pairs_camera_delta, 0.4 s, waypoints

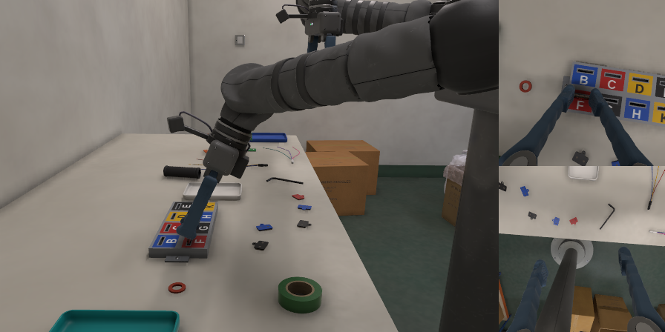R 163 -185 946, -1 96 27, -24 -27 93, 124. L -104 103 707, -42 88 19, 0 -21 98, 27. Camera 1142, 1 -96 -27

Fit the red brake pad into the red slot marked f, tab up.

R: position x=+0 y=+0 z=+0 | L: position x=-2 y=+5 z=+2 rotation rx=+1.6 ry=+1.2 rz=-4.0 grip=-10
